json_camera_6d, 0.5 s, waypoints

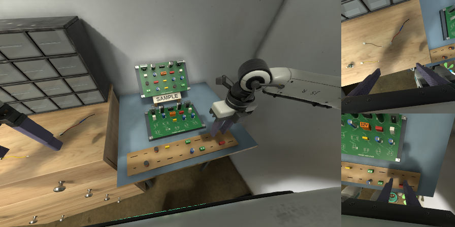R 196 76 471, -1 65 76, 96 -20 18, 36. L -383 94 307, 0 66 75, 99 -10 9, 128. Base. Head -8 49. Camera 1330, 0 -66 -75
{"right": {"position": [0.196, 0.076, 0.471], "rotation": [-0.267, -0.735, 0.623, 0.964, -0.198, 0.179], "gripper": 0.036}, "left": {"position": [-0.383, 0.094, 0.307], "rotation": [-0.137, -0.747, 0.650, 0.991, -0.103, 0.090], "gripper": 0.128}, "base": [0.000, 0.000, 0.000], "head": [-0.140, 0.854]}

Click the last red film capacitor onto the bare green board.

{"right": {"position": [0.225, 0.111, 0.474], "rotation": [-0.267, -0.728, 0.631, 0.964, -0.199, 0.178], "gripper": 0.036}, "left": {"position": [-0.383, 0.094, 0.307], "rotation": [-0.137, -0.748, 0.650, 0.991, -0.102, 0.091], "gripper": 0.128}, "base": [0.000, 0.000, 0.000], "head": [-0.140, 0.854]}
